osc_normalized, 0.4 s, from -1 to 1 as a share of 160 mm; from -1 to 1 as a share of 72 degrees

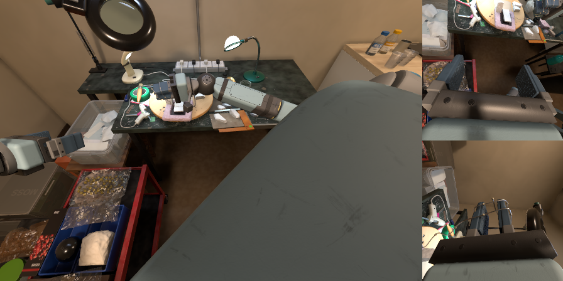R 584 -288 1063, 59 80 -5, -19 20 96, 20. L 567 15 1087, 40 -75 -53, -83 -54 14, 94. Camera 118 -55 1406, 42 -45 -79, -74 -68 0

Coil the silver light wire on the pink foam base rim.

[-0.097, -0.026, -0.076, 0.013, 0.138, 0.080, 0.58, 0.000, 0.000, 0.000, 0.000, 0.000, 0.000, -1.00]
